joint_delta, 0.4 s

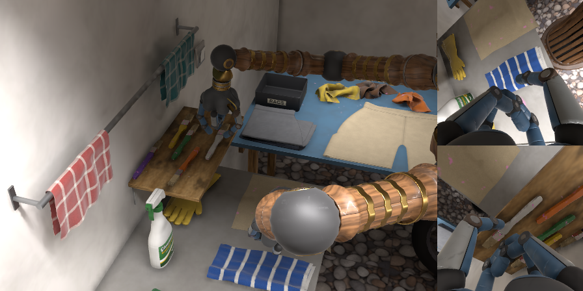R joints 39 69 -72 89 65 -103 44, 778 -225 1158, 8 0 -100, 100 -1 8, 38, tips 0 -30 176, -27 0 110, 0 27 179, 15 0 140. L joints 56 109 -125 138 67 -25 106, 487 141 1099, 14 -45 -88, -95 -30 0, 38, tips 0 30 175, -27 0 110, 0 -27 179, 12 0 140. Torso joints 505. Base. Camera 279 1205 2206, 26 -76 -59, -95 -32 -1

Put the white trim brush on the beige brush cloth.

R500492495496492507496501t500500500i501500503m500500500r506500490 L500500500500500500500501t500500500i501500504m500500500r506500489 B500500500
